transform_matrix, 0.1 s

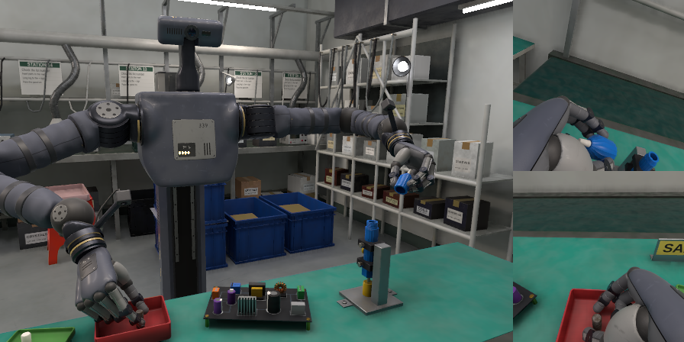R 547 -208 29, 14 58 -80, 97 -24 0, 11, tips 16 29 124, 16 66 125, 6 44 66, -10 41 59, -22 40 54. L 570 349 218, 32 -75 -59, -92 -39 0, 21, tips 15 -28 124, 24 -64 125, 5 -64 125, -10 -43 56, -22 -42 51. Base. Camera 1148 -252 381, -90 39 -18, 40 92 0
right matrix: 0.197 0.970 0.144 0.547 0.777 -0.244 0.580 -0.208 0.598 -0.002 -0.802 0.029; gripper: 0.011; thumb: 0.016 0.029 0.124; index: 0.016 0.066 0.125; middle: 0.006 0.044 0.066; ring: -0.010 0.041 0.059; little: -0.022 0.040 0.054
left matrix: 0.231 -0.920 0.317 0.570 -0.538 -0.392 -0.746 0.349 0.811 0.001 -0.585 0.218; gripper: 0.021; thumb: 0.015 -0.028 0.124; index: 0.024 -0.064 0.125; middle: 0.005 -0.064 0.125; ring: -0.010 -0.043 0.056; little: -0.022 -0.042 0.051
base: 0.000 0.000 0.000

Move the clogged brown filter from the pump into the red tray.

right gripper: 0.012; thumb: 0.016 0.028 0.124; index: 0.015 0.066 0.125; middle: 0.006 0.044 0.071; ring: -0.010 0.040 0.062; little: -0.021 0.039 0.058
left matrix: 0.230 -0.920 0.317 0.570 -0.538 -0.392 -0.746 0.350 0.811 0.001 -0.585 0.218; gripper: 0.006; thumb: 0.017 -0.046 0.119; index: 0.022 -0.056 0.123; middle: 0.005 -0.057 0.122
